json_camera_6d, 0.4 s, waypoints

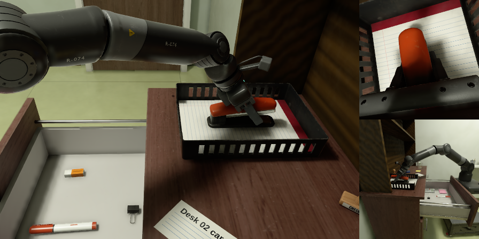R 196 -15 783, 58 63 52, 8 60 -80, 42. Camera 720, 4 -80 -60
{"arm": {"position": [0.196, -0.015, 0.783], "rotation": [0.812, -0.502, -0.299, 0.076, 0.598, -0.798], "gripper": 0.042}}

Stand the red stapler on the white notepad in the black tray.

{"arm": {"position": [0.195, -0.010, 0.787], "rotation": [0.812, -0.501, -0.299, 0.076, 0.598, -0.798], "gripper": 0.057}}
